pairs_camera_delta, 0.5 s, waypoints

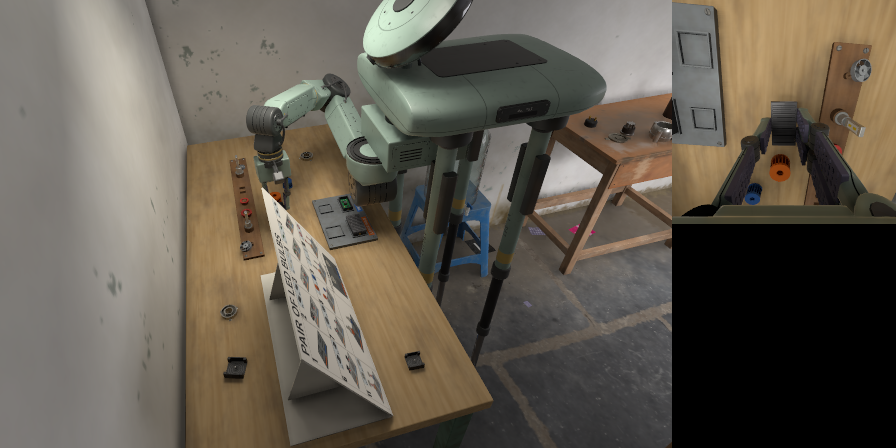R -158 -54 1145, 5 79 61, -94 24 -23, 31. Base. Camera 1657, -3 -76 -65

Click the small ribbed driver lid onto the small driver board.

position x=+1 y=-1 z=-1 rotation rx=-0.1 ry=+0.1 rz=+0.6 grip=-10 | base forward=-107 left=+4 turn_left=-2.1
